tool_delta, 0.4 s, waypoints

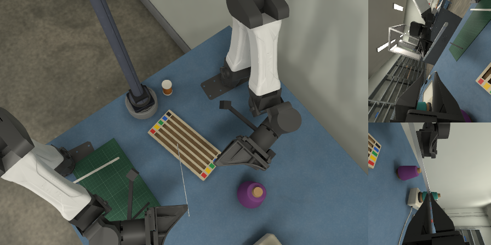R -3 743 26, 99 11 9, 10 -99 2, 6. L 87 747 138, -68 9 -73, -8 98 19, 24. Camera 1772, 0 95 31, 100 0 0

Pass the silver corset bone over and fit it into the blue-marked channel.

R501511510489501501494 L540490520507516519500
